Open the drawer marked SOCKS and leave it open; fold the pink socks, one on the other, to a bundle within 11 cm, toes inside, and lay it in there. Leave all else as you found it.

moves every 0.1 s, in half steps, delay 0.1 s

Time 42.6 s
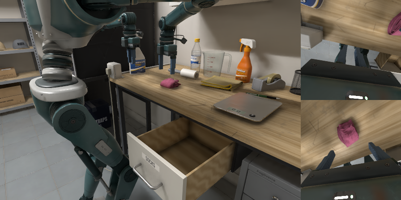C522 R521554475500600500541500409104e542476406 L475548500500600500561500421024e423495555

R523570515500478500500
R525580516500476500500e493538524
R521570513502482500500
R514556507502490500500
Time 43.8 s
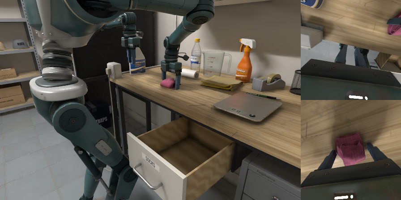C522 R527575478500600500556500417086e540488412 L475548500500600500561500421024e423495554

R500500500500500500460
R500500500500500500460
R500500500500500500490
R500500500500500500490
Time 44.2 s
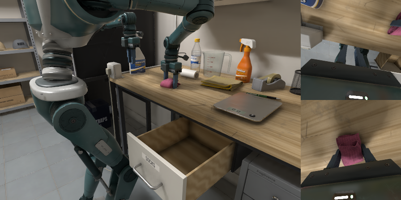C522 R527576478500600500556500417050e540488412 L475548500500600500561500421024e423495554

R500500500500500500490
R500500500500500500490
R500500500500500500490
R500500500500500500490
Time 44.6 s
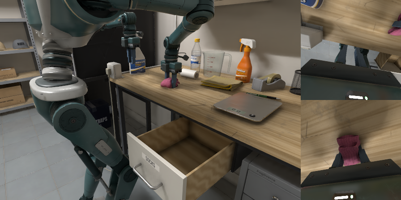C522 R527576478500600500556500417035e540488412 L475548500500600500561500421024e423495554

R500500500500500500492
hold
hold
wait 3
R499472484
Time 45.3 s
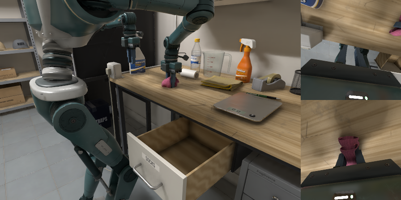C522 R527575478500600500556500417024e540488412 L475548500500600500561500421024e423495554

R500446466
R499440454
R497450444e512464443
R499464424e511464425
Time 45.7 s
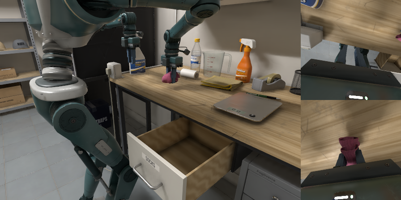C522 R526565470500600500556500417024e543480401 L475548500500600500561500421024e423495554

R498478402500498500500
R497488390
R497496388500498500500
R497502386
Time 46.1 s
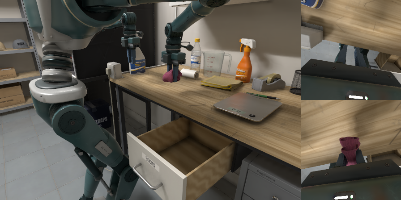C522 R526561448500600501557500418024e542477377 L475548500500600500561500421024e423496555

R497502388498498500500
R497502388498496500500e453500385
R499502388e441498382
R499502388
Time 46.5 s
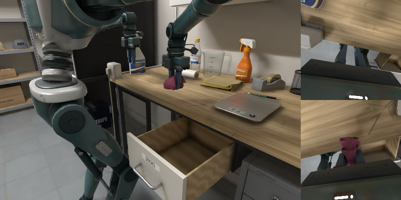C522 R525561423500600500559500419024e532477351 L475548500500600500561500421024e423495555

R497504390500498500500
R497516392
R498532398498498500500
R501558420
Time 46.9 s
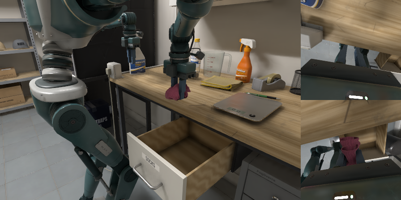C522 R524564399500600501560501420024e510480328 L475548500500600500561500421024e423495555

R501582446e496494496
R502596472
R501602490
R500602500e559530554
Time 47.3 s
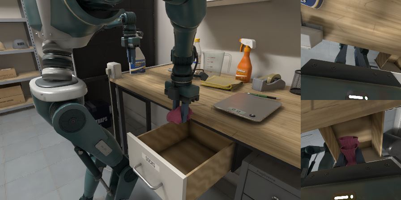C522 R525582388500600500561500421024e516480333 L475548500500600500561500421024e423495555

R498602502e551544553
R498602500
R498598500
R500586500e519558543
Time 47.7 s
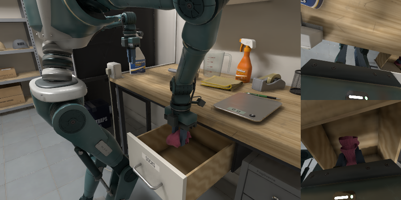C522 R525605388500600500561500421024e526492345 L475548500500600500561500421024e423495555

R500572500e510550533
R500554500
R500542500
R500522500
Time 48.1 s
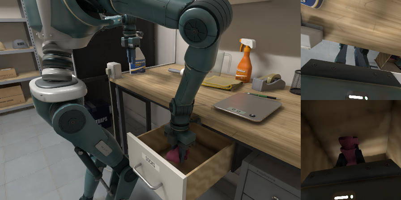C522 R524620388500600500561500421024e528501352 L475548500500600500561500421024e423495555

hold
hold
R500500498
R500500498500500500540
R500500500500500500540
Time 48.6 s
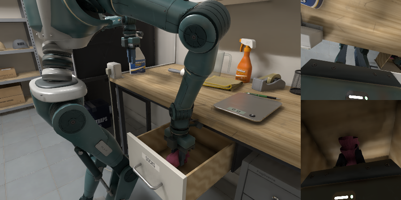C522 R524622388500600500561500421025e528501352 L475548500500600500561500421024e423495555

R500500500500500500540
R500500500500500500538
hold
hold
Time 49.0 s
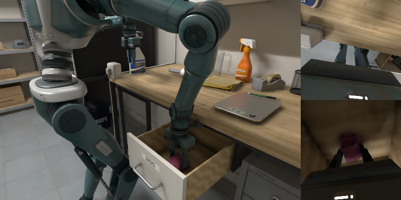C522 R525622388500600500561500421060e528501352 L475548500500600500561500421024e423495555

hold
hold
R500496500
R500476500
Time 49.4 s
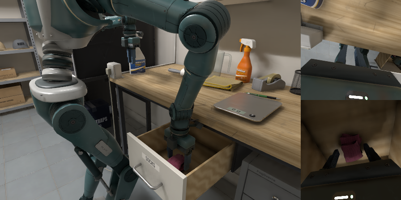C522 R524622388500600500561500421076e528501352 L475548500500600500561500421024e423495555

R500452502
R500438500
R502428500
R502416500
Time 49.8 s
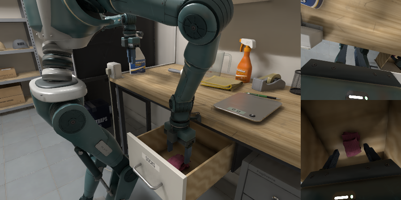C522 R524611388500600500561499421076e525493344 L475548500500600500561500421024e423495555

R500408500
R500404500
R500402500
R500404500
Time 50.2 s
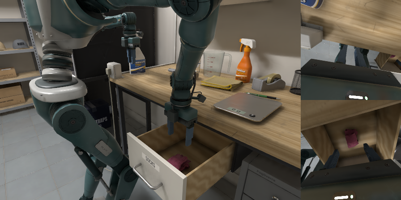C522 R525590388500600500561500420076e517482333 L475548500500600500561500421024e423495555

R500412500
R500446500
R500482500
hold
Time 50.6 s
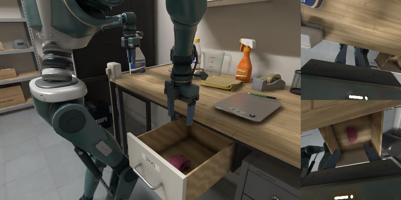C522 R524575388500600500561500420076e510477328 L475548500500600500561500421024e423495555

hold
hold
hold
hold
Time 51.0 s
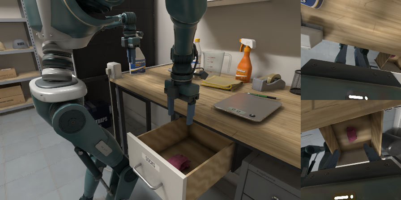C522 R524575388500600500561500420076e510477328 L475548500500600500561500421024e423495555

hold
hold
hold
hold
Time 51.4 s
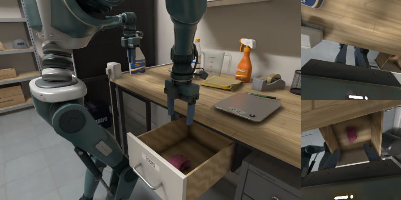C522 R524575388500600500561500420076e510477328 L475548500500600500561500421024e423495555

done
